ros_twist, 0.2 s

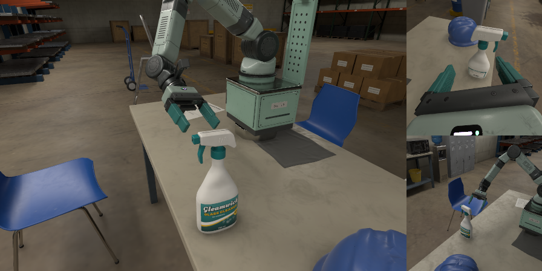R 405 315 241, -19 87 -46, 92 32 22, 94. Camera 608 828 481, -34 -83 -45, -92 39 -1

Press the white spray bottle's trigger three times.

twist: {linear: {x: 0.021, y: 0.058, z: -0.030}, angular: {x: 0.40, y: 0.40, z: -0.47}}
gripper: {position: 0.094}
